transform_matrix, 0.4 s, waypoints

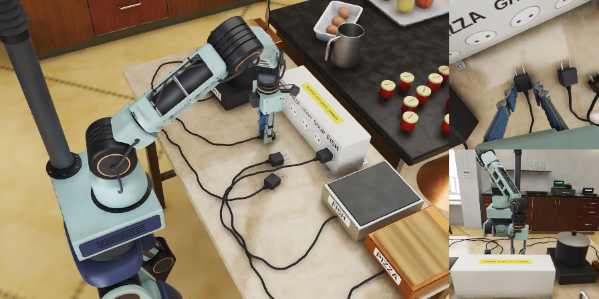R 525 144 30, 1 -1 -100, -13 -99 1, 35. Base. Camera -64 -791 1139, 29 61 -73, 90 -44 -1
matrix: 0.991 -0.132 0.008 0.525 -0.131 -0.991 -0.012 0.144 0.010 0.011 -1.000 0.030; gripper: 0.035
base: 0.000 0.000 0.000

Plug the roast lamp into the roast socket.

matrix: 0.996 -0.092 0.009 0.534 -0.092 -0.996 -0.011 0.172 0.010 0.010 -1.000 0.071; gripper: 0.000
